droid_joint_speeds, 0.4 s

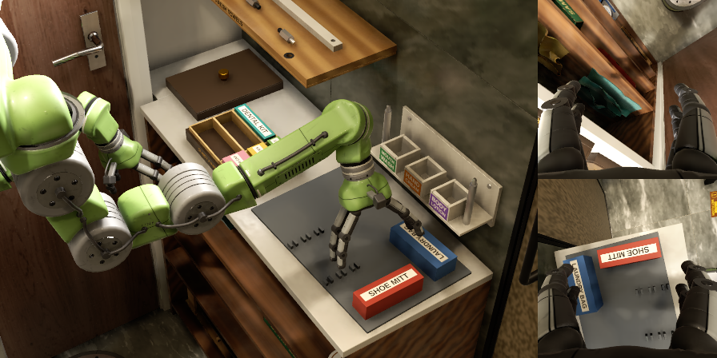R joints 3 17 62 29 111 127 -47, 618 -329 915, 6 -40 -91, -99 11 -11, 126, tips 18 -82 142, 18 82 142, -18 81 142, -18 -82 142. L joints 1 -45 30 122 148 102 106, 349 204 771, 37 1 -93, -70 66 -27, 126, tips 18 74 147, 18 -74 147, -18 -74 147, -18 74 147. Torso joints 658. Base. Camera -105 -1255 2152, 35 65 -68, 88 -48 -1

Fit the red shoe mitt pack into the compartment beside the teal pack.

[0.15, 0.16, -0.15, -0.16, 0.02, -0.21, -0.38, 0.00, 0.000, 0.000, 0.000, 0.000, 0.000, 0.000, 0.000, 0.000, 0.000, 0.000, 0.000, 0.000, 0.00, 0.00, 0.00, 0.00, 0.00, 0.00, 0.00, 0.00, 0.000, 0.000, 0.000, 0.000, 0.000, 0.000, 0.000, 0.000, 0.000, 0.000, 0.000, 0.000, 0.000, 0.000, 0.000, 0.000]
